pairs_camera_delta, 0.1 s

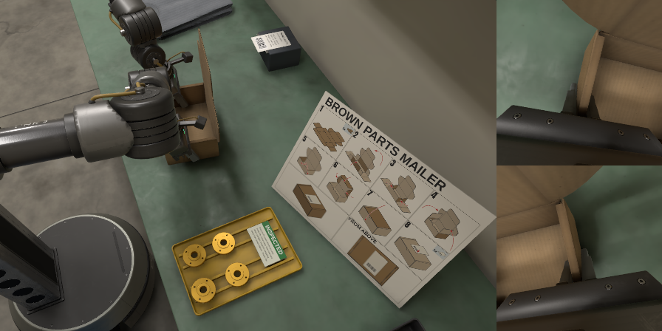R -152 -30 1073, 32 46 83, 23 81 -54, 9. L -201 -198 1189, 31 46 83, 23 81 -54, 10. Base. Camera 899, 0 -56 -83

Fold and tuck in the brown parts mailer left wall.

R: position x=+2 y=-3 z=-1 rotation rx=+0.1 ry=+0.5 rz=-0.3 grip=-9 | L: position x=+2 y=-4 z=-5 rotation rx=+0.3 ry=+1.3 rz=-1.0 grip=-10 | base forward=+0 left=+0 turn_left=+0.0
